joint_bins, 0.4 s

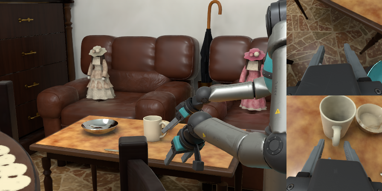R joints 5 37 -17 86 13 -41 34, 492 -346 513, 71 -14 -69, -19 -98 1, 45. L joints -9 38 -29 121 36 -47 -11, 330 59 552, 47 -54 -69, -75 -66 0, 45. Torso joints 22. Camera -9 1113 1007, 38 -90 -22, -93 -38 -3

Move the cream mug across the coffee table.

139 122 123 106 129 139 122 143 128 128 128 128 128 128 128 143 128
